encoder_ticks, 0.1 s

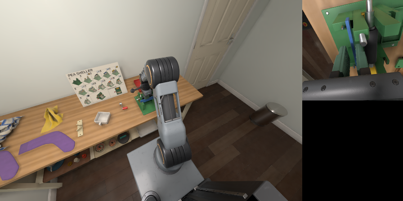R joints 11 31 105 0 43 80, 505 -84 140, 1 0 -100, 100 -3 1, 16. Torso joints 584. Base. Camera 7 131 756, 56 -29 -78, -46 -89 0
2171,2406,3242,2052,2541,2962,16,584,0,0,2048

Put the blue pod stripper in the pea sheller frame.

2169,2432,3240,2044,2518,2971,16,584,0,0,2048
